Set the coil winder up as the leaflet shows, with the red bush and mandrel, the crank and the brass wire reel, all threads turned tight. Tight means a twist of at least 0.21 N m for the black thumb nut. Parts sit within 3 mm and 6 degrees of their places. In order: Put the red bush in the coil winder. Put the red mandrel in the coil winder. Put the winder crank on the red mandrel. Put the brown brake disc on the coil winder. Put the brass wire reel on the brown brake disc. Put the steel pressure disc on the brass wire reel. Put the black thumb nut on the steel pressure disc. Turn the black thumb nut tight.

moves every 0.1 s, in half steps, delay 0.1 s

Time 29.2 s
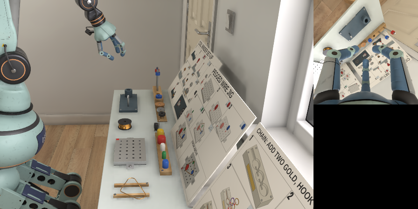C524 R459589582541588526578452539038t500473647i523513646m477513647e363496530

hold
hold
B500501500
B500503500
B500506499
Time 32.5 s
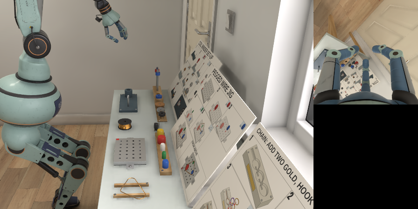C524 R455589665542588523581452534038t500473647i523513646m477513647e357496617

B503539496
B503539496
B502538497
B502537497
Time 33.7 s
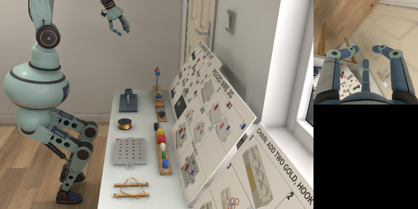C524 R454589707543588522582452532038t500473647i523513646m477513647e355496663

B502524498
B502522498
B502520498
B501518498
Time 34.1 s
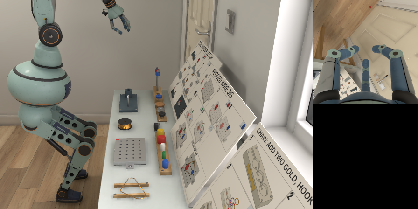C524 R454589717543588521582452531038t500473647i523513646m477513647e355496674

B501515498
B501513499
B501511499
B500509499
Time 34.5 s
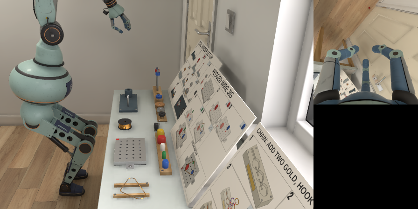C524 R455589723543588521582452531038t500473647i523513646m477513647e355496681

B500507499
B500504500
B500502500
B501502500
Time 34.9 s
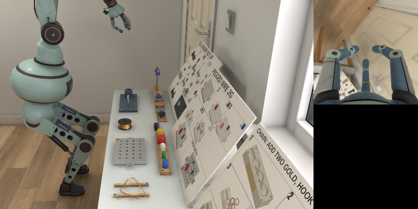C524 R454589725543588521582452531038t500473647i523513646m477513647e354496684

B504504500
B507508500
B509511500
B512515500
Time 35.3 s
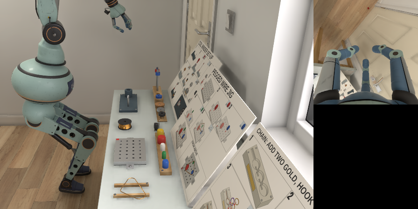C524 R456589728543588521582452531038t500473647i523513646m477513647e356496686

B515518500
B517521500
B519523500
B522526500
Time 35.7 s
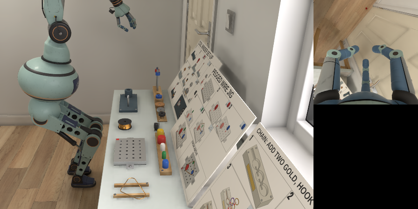C524 R462589736543588521582452531038t500473647i523513646m477513647e361496694

B524529500
B526531500
B528534500
B528535500
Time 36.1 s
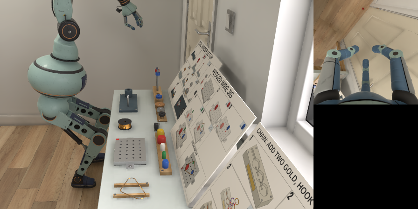C524 R472589750543588521582452531038t500473647i523513646m477513647e371496707

B529536500
B531537500
B533539500
B532538500
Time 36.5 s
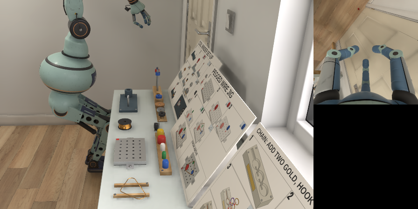C524 R484589767543588521582452531038t500473647i523513646m477513647e382496724

B532539500
B532539500
B532539500
B532538500
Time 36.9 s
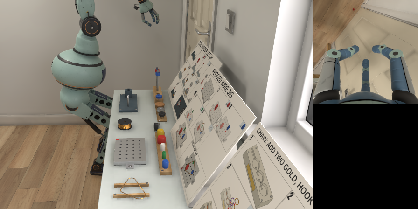C524 R497589785543588521582452531038t500473647i523513646m477513647e395496741

B531537500
B530536500
B528535500
B526532500
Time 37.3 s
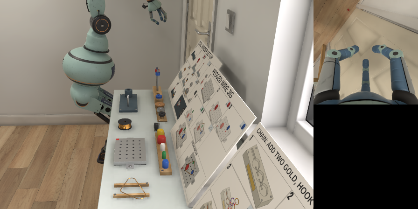C524 R509589802543588521582452531038t500473647i523513646m477513647e408496759

B525530500
B523527500
B521525500
B518523500
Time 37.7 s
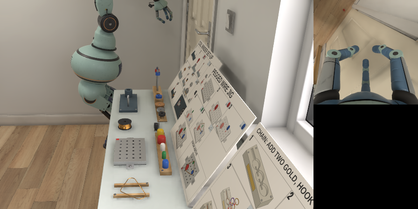C524 R519589815543588521582452531038t500473647i523513646m477513647e417496773

B516520500
B514516500
B511512500
B508509500
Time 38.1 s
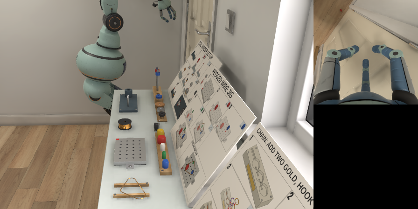C524 R525589824543588521582452531038t500473647i523513646m477513647e424496782

B505507500
hold
hold
hold
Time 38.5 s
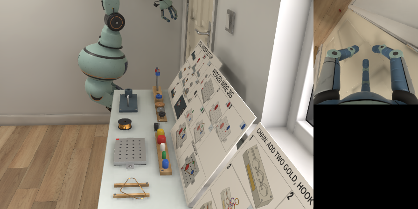C524 R526589826543588521582452531038t500473647i523513646m477513647e426496785

hold
hold
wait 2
R500502500
R500512500e500510500
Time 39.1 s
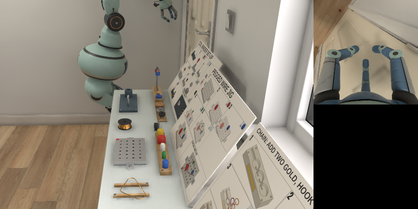C524 R526589826543588521582452531038t500473647i523513646m477513647e426496785

R500526500e501524498
R500538500e501538498
R502546501e506542499
R502552501e507544500
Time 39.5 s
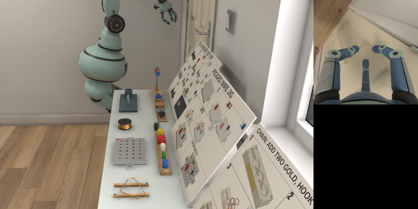C524 R526595826543588521582452531038t500473647i523513646m477513647e427501785

R503546499e504544498
R501540498e500544496
R500540500e500546496
R500540500e500546493
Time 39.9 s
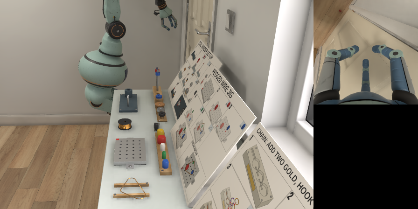C524 R527605826543588521582452531038t500473647i523513646m477513647e428510784

R500540500e500548493
R500540500e500548493
R500540500e500546493
R498538499e500544493
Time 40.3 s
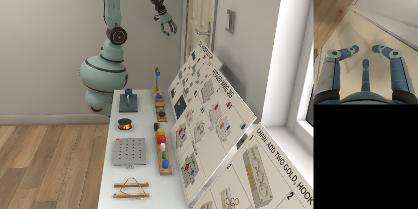C524 R527614826543588521582452531038t500473647i523513646m477513647e428521783

R498538499e500544493
R499532502e497542491
R499522502e495536492
R498510499e496518495
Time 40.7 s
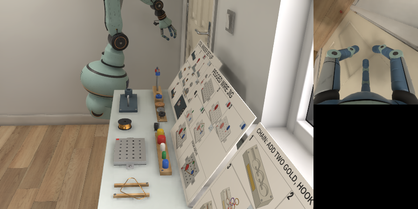C524 R527622826543588521582452531038t500473647i523513646m477513647e428530781

hold
R500502500
hold
hold
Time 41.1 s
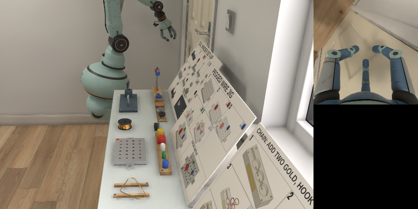C524 R526623826543588521582452531038t500473647i523513646m477513647e427532780

R503514499504506505500
R506532499506512509500
R510550499504514512500
R513562499500514514500
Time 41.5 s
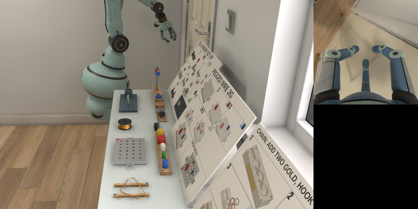C524 R527627826541589521585454526038t500473647i523513646m477513647e430532782

R516582498499514516500
R517596499498514518500
R516606498497516519500
R516612498497516519500
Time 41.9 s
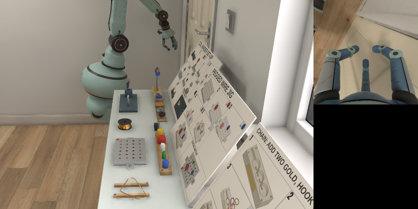C524 R530643826532593517592465517038t500473647i523513646m477513647e446532789

R513614499500516514500
R510614499500516507500
R506612499
R504614500500502500500
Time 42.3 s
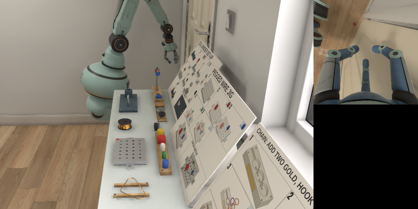C524 R533668825523596513597476505038t500473647i523513646m477513647e470538798

R503612499
R503612499500500500500
R500616500
R500616500500500500500
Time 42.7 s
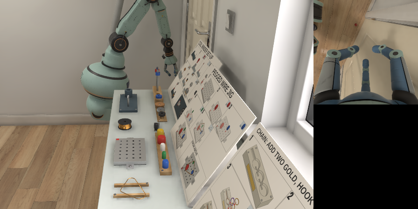C524 R533693825523597512597477504038t500473647i523513646m477513647e492551805

R502612501
R500612500498500499500
R500614500
R502612501
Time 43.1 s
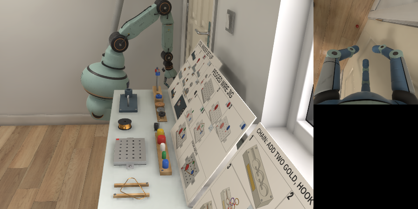C524 R533718825522597512597477504038t500473647i523513646m477513647e511572811

R502614501
R502616501
R502612501
R502612501498500499500
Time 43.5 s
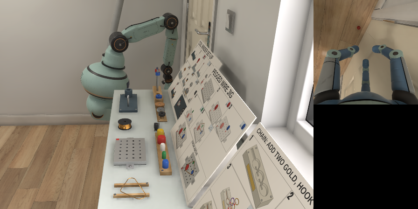C524 R534744825522597511597477504038t500473647i523513646m477513647e523596815

R503612502
R503616502499500502500
R506614502
R508612503499500502500
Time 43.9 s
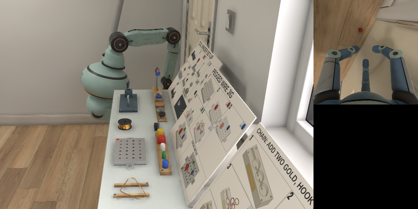C524 R534769825522597511597478505038t500473647i523513646m477513647e527621817

R509614504499500502500
R511610505499500502500
R512602503499500502500
R512594503499500502500
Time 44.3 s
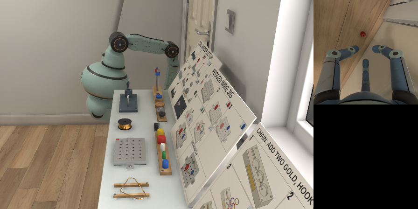C524 R537793826520598510598480505038t500473647i523513646m477513647e525645817

R511580505499500502500
R509564504
R506544502
R503530502500500500500
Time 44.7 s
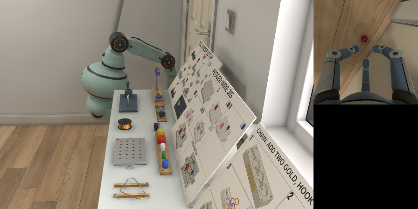C524 R539811827518598509598481505038t500473647i523513646m477513647e519664816

R503516502
hold
hold
hold
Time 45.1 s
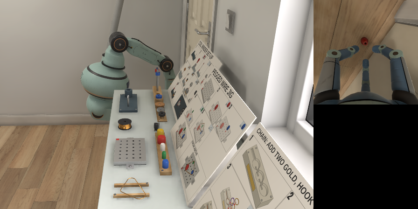C524 R540816827518598509598481505038t500473647i523513646m477513647e517668815

hold
R500508500
R503518499
R504528500
R506532502
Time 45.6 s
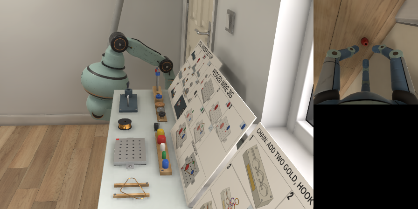C524 R540817827518598509598482505038t500473647i523513646m477513647e516670815

R504536500501500503500
R507536500
R506532502
R504524500
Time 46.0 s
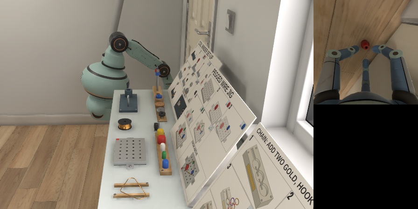C524 R541825827517598509598483505038t500473647i523513646m477513647e510679813

R504520500
R504520500
R503522502
R503520502
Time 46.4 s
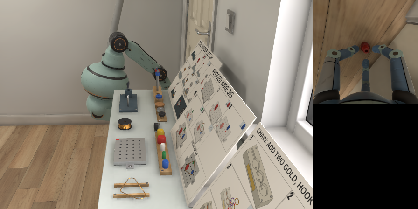C524 R542830827517598508598483505038t500473647i523513646m477513647e505686813

R503518502
R503514502
R500508500
hold
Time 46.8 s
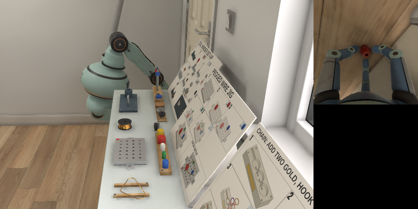C524 R543834828517598509598483505038t500473647i523513646m477513647e499692811

hold
R496504502494498498500
R498508503491498496500
R502504501492500497500
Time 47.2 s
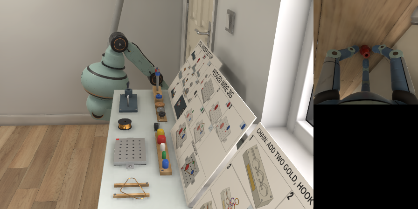C524 R542834828517598507598483506038t500473647i523513646m477513647e498693812

hold
hold
hold
Rt500505500i496498500m504498500
hold
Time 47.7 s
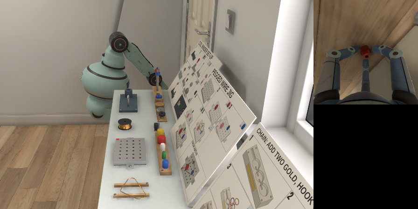C524 R543835828518598504598482506038t500473647i523513646m477513647e497694813

Rt500505500i496498500m504498500
Rt500505500i496498500m504497500
Rt500505500i496498500m504497500
Rt500505500i496498500m504497500
